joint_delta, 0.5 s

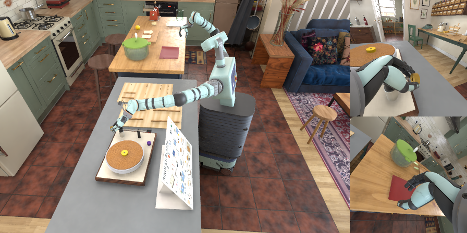R joints 114 91 -50 103 136 -130 96, 497 -327 324, 0 -1 -100, 98 -20 0, 37, tips 13 14 105, 20 64 106, 5 64 106. L joints 96 85 -98 51 75 -57 148, 638 729 105, 69 22 -69, 30 -95 0, 20, tips 13 -18 104, 21 -51 107, 5 -52 104. Torso joints 143. Base. Camera -37 1511 1089, 23 -70 -68, -95 -32 1

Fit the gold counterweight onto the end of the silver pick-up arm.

R500500500500500500500501t500500500m500500500 L501505500510498497507485t502490498i498509498m500502499 B500500500
